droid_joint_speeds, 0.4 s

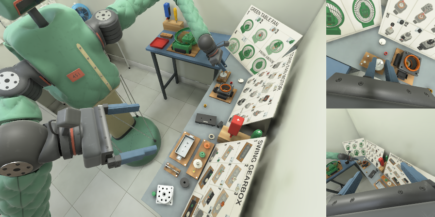R joints 59 34 -27 123 -100 78 5, 695 -61 524, 38 79 -48, 90 -43 0, 110. L joints 76 98 -100 127 -140 51 71, 569 625 106, 55 21 -81, 36 -93 0, 24. Torso joints 707. Camera 880 -112 824, -49 32 -81, 73 65 -18

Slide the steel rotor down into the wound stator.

[0.00, 0.00, 0.00, 0.00, 0.00, 0.00, 0.00, 0.00, 0.01, 0.01, 0.02, 0.01, 0.03, 0.01, -0.02, 1.00, 0.000]
